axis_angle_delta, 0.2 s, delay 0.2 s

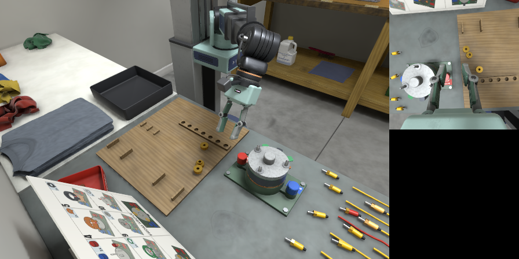R 503 -604 159, 0 -51 -86, -100 2 -1, 35. Camera 762 -977 581, -53 51 -68, 73 68 -6

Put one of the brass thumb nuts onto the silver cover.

position: -8.8 0.9 -5.0; rotation: 1.00 -0.01 -0.06 22.4; gripper: 4.1
